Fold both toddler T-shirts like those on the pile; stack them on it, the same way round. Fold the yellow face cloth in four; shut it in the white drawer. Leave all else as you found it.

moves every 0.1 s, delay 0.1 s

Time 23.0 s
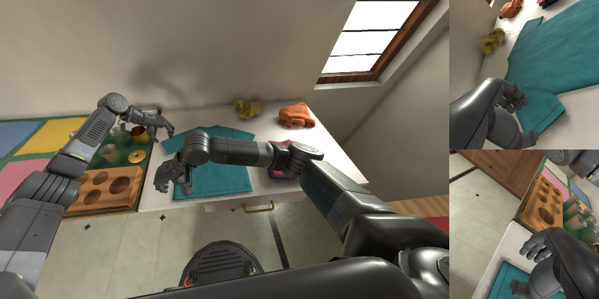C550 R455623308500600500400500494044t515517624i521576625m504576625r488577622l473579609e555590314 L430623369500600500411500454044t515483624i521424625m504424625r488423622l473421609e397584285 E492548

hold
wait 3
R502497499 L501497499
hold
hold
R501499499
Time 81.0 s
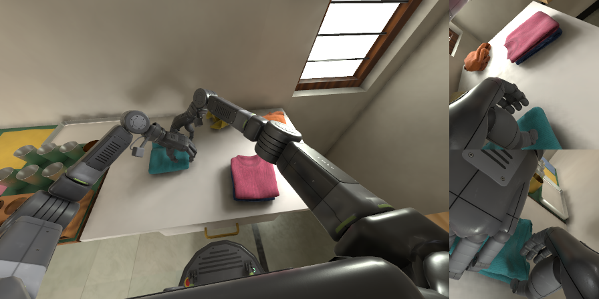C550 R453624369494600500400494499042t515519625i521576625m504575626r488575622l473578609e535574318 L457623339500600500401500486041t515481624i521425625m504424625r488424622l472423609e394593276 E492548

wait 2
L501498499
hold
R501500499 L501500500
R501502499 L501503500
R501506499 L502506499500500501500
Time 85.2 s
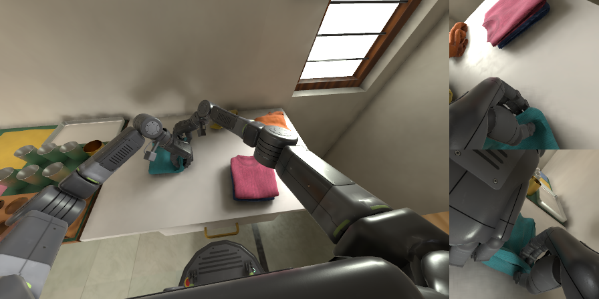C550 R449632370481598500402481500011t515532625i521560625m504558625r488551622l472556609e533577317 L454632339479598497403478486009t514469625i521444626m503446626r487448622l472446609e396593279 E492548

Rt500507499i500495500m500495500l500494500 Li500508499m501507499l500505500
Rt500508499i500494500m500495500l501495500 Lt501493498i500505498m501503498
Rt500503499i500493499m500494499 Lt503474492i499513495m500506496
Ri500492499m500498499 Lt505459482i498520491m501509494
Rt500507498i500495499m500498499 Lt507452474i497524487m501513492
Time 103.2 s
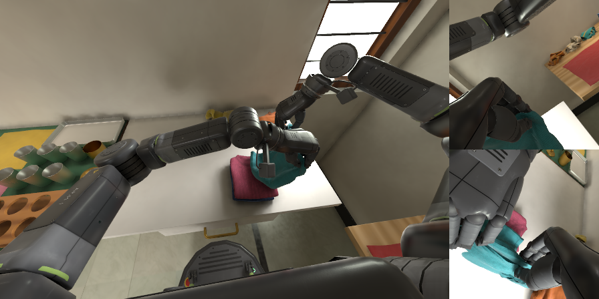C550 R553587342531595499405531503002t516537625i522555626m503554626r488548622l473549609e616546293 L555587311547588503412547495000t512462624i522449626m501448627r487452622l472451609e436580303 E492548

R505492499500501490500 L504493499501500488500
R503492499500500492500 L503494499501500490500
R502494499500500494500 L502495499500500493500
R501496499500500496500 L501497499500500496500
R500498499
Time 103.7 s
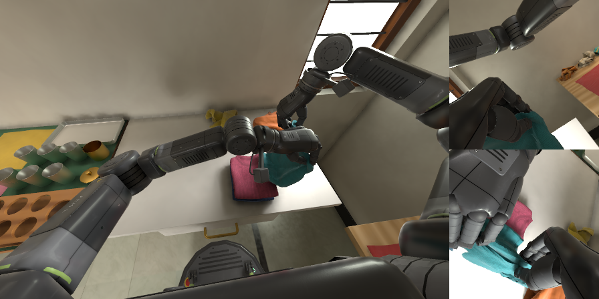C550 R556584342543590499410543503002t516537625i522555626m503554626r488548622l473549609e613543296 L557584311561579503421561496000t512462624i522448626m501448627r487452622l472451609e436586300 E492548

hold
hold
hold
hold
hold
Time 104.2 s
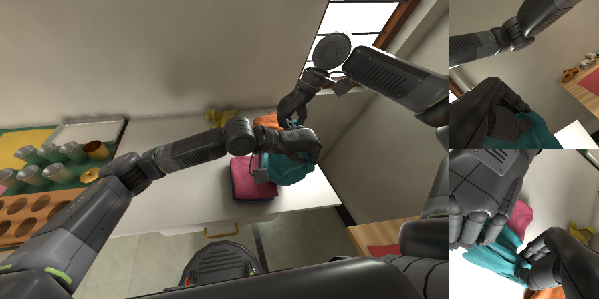C550 R556584342544590499410544503002t516537625i522555626m503554626r488548622l473549609e613543296 L558584311561579503421561496000t512462624i522448626m501448627r487452622l472451609e436586300 E492548

hold
hold
hold
hold
hold
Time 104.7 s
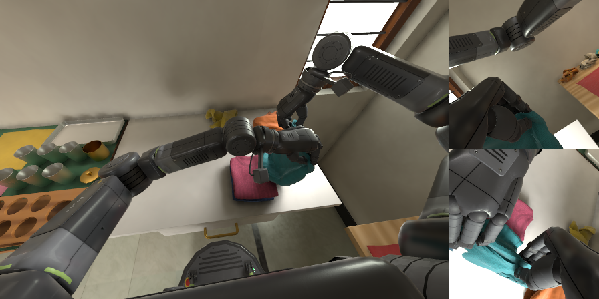C550 R556584342544590499410544503002t516537625i522555626m503554626r488548622l473549609e613543296 L558584311561579503421561496000t512462624i522448626m501448627r487452622l472451609e436586300 E492548

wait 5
R499499499 L499499498
R499503499 L499503498
R498508499 L498508498
R497513499 L495513498
R496515499 L493516499
R494516498 L492516498
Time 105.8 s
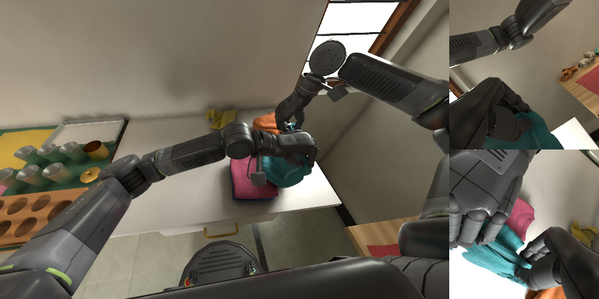C550 R555589343544590499410544503002t516537625i522555626m503554626r488548622l473549609e613545296 L556589311561579503421561496000t512462624i522448626m501448627r487452622l472451609e434589299 E492548

R492514498 L491514498
R490512498 L489512498
R488509497 L487510498
R484507497 L485508497
R481506497e491499509 L482506497
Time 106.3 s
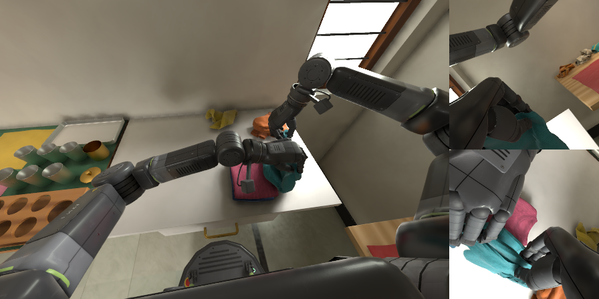C550 R550595342544590499410544503002t516537625i522555626m503554626r488548622l473549609e611547298 L551596310561579503421561496000t512462624i522448626m501448627r487452622l472451609e428592296 E492548

R480507498e491499509 L481506497
R481506498e492500508 L481506497
R481506498 L483507498
R482507497 L483508497
R482508497 L483508497
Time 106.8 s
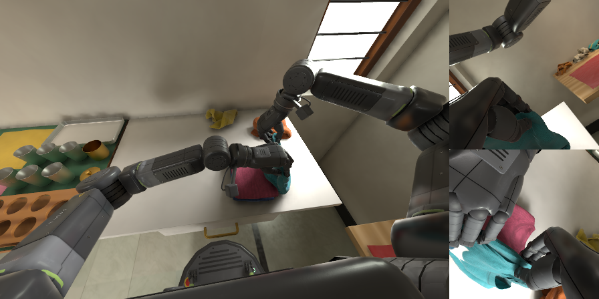C550 R541599341544590499410544503002t516537625i522555626m503554626r488548622l473549609e607547303 L543599310561579503421561496000t512462624i522448626m501448627r487452622l472451609e420594293 E492548

R483508497 L483508498
R486506498 L486506498
R490504499 L490504498
R494501499 L494502498
L498500498
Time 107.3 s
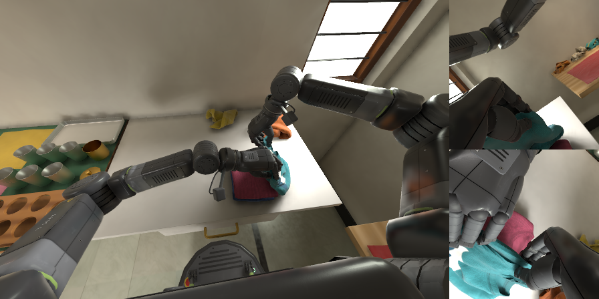C550 R535602340544590499410544503002t516537625i522555626m503554626r488548622l473549609e603549306 L537602309561579503421561496000t512462624i522448626m501448627r487452622l472451609e415595290 E492548

hold
hold
R499499499
R497500499 L497500499
R494501499 L494501499
R490503498 L490503498
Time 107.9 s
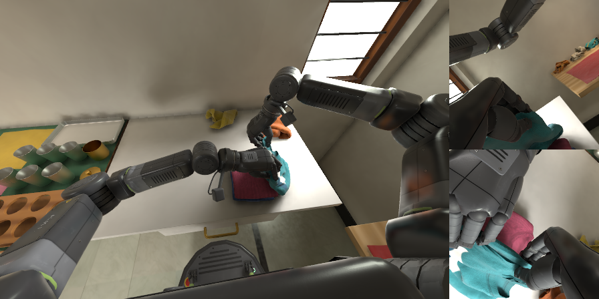C550 R534603340544590499410544503002t516537625i522555626m503554626r488548622l473549609e603549306 L536603309561579503421561496000t512462624i522448626m501448627r487452622l472451609e414595289 E492548

R486505498 L486505498
R483507498 L484507498
R483508498 L483508498
R483508498 L483509498
R484509498 L484509498
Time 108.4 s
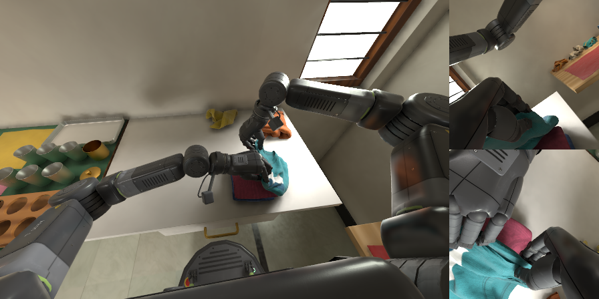C550 R527607340544590499410544503002t516537625i522555626m503554626r488548622l473549609e598551310 L529607309561579503421561496000t512462624i522448626m501448627r487452622l472451609e407596285 E492548

R484509499e489501507 L485509498
R484510499 L485510498
R484510499 L484511499
R485511498 L485512499e489502489
R486512499 L486513499
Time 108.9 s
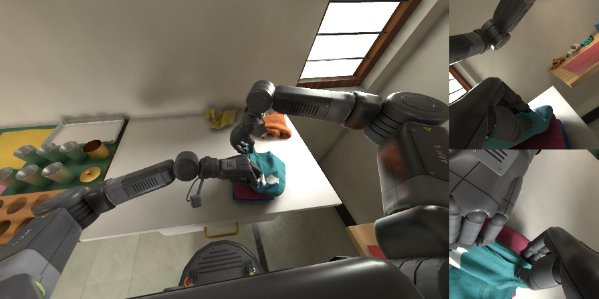C550 R520612340544590498410544503002t516537625i522555626m503554626r488548622l473549609e592552314 L521612308561579503421561496000t512462624i522448626m501448627r487452622l472451609e401598279 E492548

R488513499 L488513499
R490514499 L490514499
R492514499 L492515499
R494514499 L494514499
R497512499 L496512499
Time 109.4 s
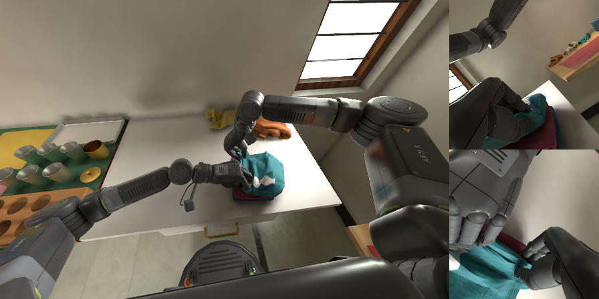C550 R515620340544590498410544503002t516537625i522555626m503554626r488548622l473549609e588556316 L517620309561579503421561496000t512462624i522448626m501448627r487452622l472451609e399601274 E492548

R498507500 L498508499
L499504498
hold
R500499499
hold
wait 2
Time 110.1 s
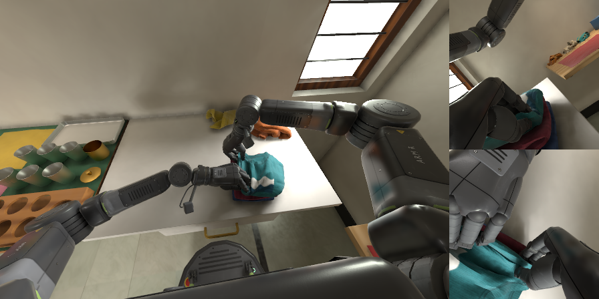C550 R514622340544590499410544503002t516537625i522555626m503554626r488548622l473549609e587557316 L516622308561579503421561496000t512462624i522448626m501448627r487452622l472451609e399603273 E492548

hold
hold
R501499500
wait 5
R498499499500500501500 L499499499500500501500
R497499499500500502500 L498499498500500502500
R495499499500500503500 L496499498500500503500
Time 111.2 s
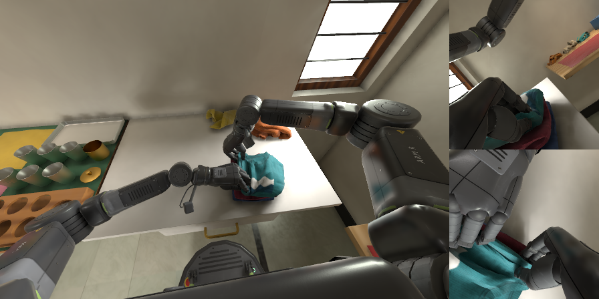C550 R514622340543590499410543503002t516537625i522555626m503554626r488548622l473549609e587558316 L516622308561579503421561496000t512462624i522448626m501448627r487452622l472451609e399602273 E492548

R493499499500500503500 L495499498500500504500
R492499500501500503500 L495499497500500505500
R492499500501500503500 L495499497499500505500
R493498500500500504500 L495499497499500505500
R493498500500500504500 L495499497499500505500
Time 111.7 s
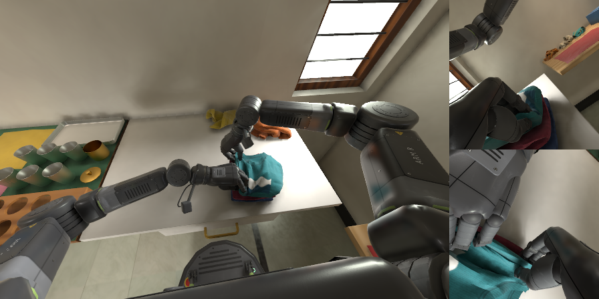C550 R511622340538592499408538503002t516537625i522555626m503554626r488548622l473549609e587559316 L514622308555584503416555495000t512462624i522448626m501448627r487452622l472451609e397598276 E492548

R494499500500500503500 L496499497500500505500
R495499500501500502500 L497499497
hold
hold
hold
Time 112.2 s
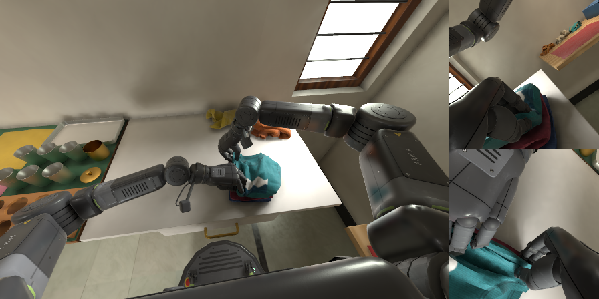C550 R509622340534594499406534503002t516537625i522555626m503554626r488548622l473549609e587560316 L512622308550586503414550495000t512462624i522448626m501448627r487452622l472451609e396596277 E492548

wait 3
R500498500500500503500t506543475i497475487 L500499497500501503500t509458476i496527486e500493506
R500498500500500505500t503530485i498485492m502494495r499505500l499506501 L500498497500501505500t506471486i498515493m503507495r500494501l499494501
R501498500t500504497i499503498m501508499r499513500l498515501 L501498498t503496497i499494500m502493498r500489500l499484501
Rt499487499i499514499m501515499r500516499l499524500 L501499498t502513500i499488499m501485499r500481501l500478500
Rt499483500i500515499m500515500r500519500l500518500 Lt503517501i499481500m502486499r501486500
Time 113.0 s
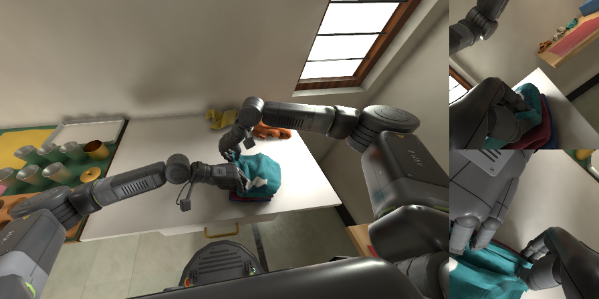C550 R508622340530595499405530503005t516538624i521558625m504559625r487556622l471558610e589560315 L512622307546589503412546496002t513461623i521444627m503443626r487445622l471441610e396593279 E492548

R499499500500500501500t499482500i500514499m500512500r501512500l501507499 L500499498500500501500t502519501i500483498m502485499r501491499l501491499
R499498499500500505500t500492500i500505500m500504500l501503499 L500498499499500505500t501509501i500490499m501493499r500494499l501496499
R500498499501500509500t500499500 L499497499499500509500t500501500i500499499m500498500
R499498498501500511500t500502501i500498501m500498500 L498497499500499511500
R497498498500500510500 L497497499500499511500t500491499i500501500m500501500r500501500l500502500
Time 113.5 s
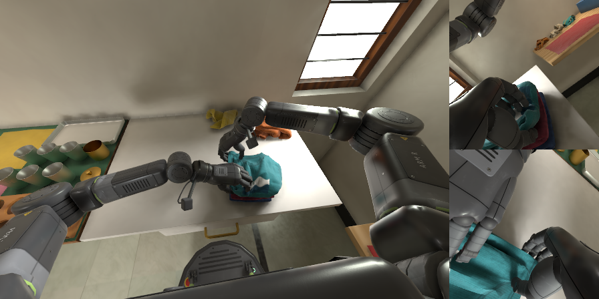C550 R508622340522597500403522503035t515522624i521572625m504571625r488571622l472572609e593562312 L511622307539592502408539495035t515479624i521428625m504429625r487430622l472427609e398590282 E492548

R492498498500500509500t500507499i500497500r500496500l500496500e506503496 L493498499500500510500t501485497i500503499m500502499r500502500
R487498498500500508500t501516496i500493498m500496499r500495500l500495500 L488498499500500509500t501481496i500506499m500503499l500503500
R483499498500500507500t501516496i500492498m500495499r500495500l500495500 L484498499500500509500t501488497i500505499r500502500
R482499498500500507500t501508498i500496499m500497499 L483498498499500509500t500497500i500502500r500502500l500502500
R484499498501500507500t499488503i500505502m500503501r500504500l500505500 L484498498499500509500t499504502r500503500l500503500
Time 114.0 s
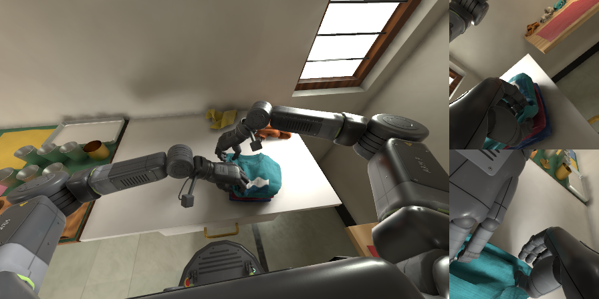C550 R502621340508600500400508503014t516537621i521564624m504567624r488566622l472568609e593565312 L506622307523597502403523494012t516460621i521434624m504432624r487432622l472430609e397584285 E492548

R488498499501501507500 L486498498499500508500t499506502i500499501
R491497499i500505501 L488497499500499506500t499505502i500499501m500500501r500502500l500503500
R493496499500501502500 L489496498500498503500t500504501r500502500
R494494499500502501500 L490494498500497501500
R495491500 L490492498500497501500t500508501i500499500m500499500r500495500l500495500
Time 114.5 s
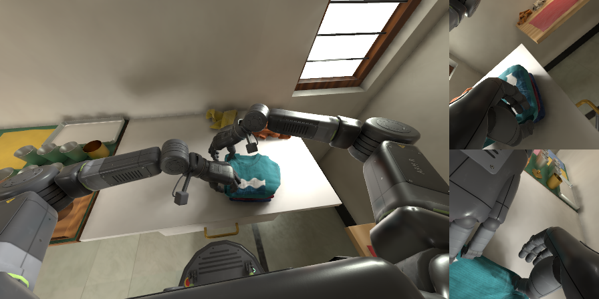C550 R496621340500600500400500504032t515523625i521570625m504570625r488570622l472573609e592566312 L499621306513599501401513492020t515467623i521432625m504432625r487435622l472434609e394581285 E492548

R495488499500502500500 L491489499500497502500t500509501i500498500m500498500r500493500l500493500
R496486499 L491487499500497502500r500494500
R496484499500502500500 L492485498500497501500
R497482499 L493484498500497501500
R497481499500502500500 L494482498500497501500
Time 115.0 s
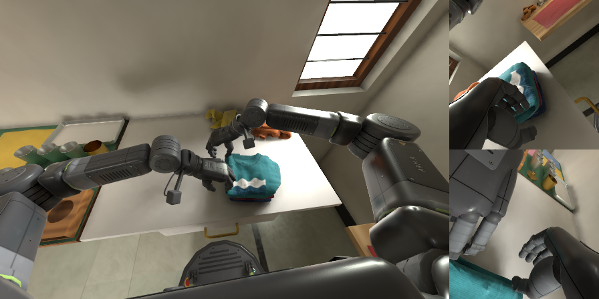C550 R494614340500600500400500508032t515523625i521570625m504570625r488570622l472573609e591564313 L494615306511599502401511487031t515476624i521430625m504430625r487429622l472427609e390577284 E492548

R498480500 L495482499499497501500
R499483500500501500500 L496485499500498502500
R500487500500501500500 L497488499500498501500
R500493499
R500496499
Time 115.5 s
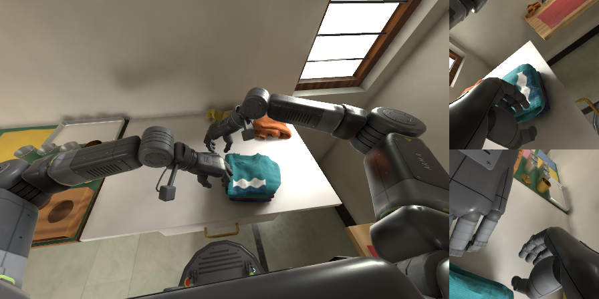C550 R494607340500600500400500510032t515523625i521570625m504570625r488570622l472573609e591561314 L492608306509600502402509483031t515476624i521430625m504430625r487429622l472427609e389573284 E492548

L500499499
hold
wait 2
R509498500t500499500i500501500m500501500r500501500e507495497 L500498503500500501500t500501500i500499500m500499500r500499500l500499500
R520496502500501500500 L499497508500499502500e503493505
R533494503i500501500 L500497515500498502500
